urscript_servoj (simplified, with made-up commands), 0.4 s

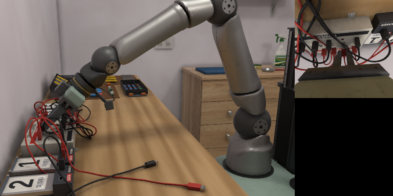R joints -2 16 8 103 -24 18 28, 664 76 72, 71 2 -71, -3 100 1, 15. Torso joints 304. Camera 538 867 335, -17 -95 -25, -99 17 0
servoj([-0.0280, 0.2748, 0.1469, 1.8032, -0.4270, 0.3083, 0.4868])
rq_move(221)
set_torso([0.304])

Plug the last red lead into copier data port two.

servoj([-0.0326, 0.2717, 0.1447, 1.8058, -0.4284, 0.3106, 0.4903])
rq_move(255)
